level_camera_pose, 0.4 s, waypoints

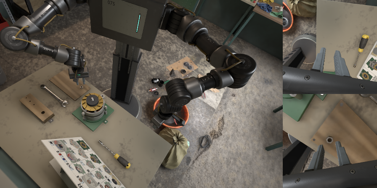R -236 904 666, 0 100 0, -96 0 -29, 29. L 218 741 336, -1 100 0, -68 -1 -73, 22. Base. Camera 973, 15 81 56, 98 -18 0
R441726417500600500404500471029 L555685334499600500432499427022 B500500500

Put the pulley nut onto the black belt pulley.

R441729416500600500404500471029
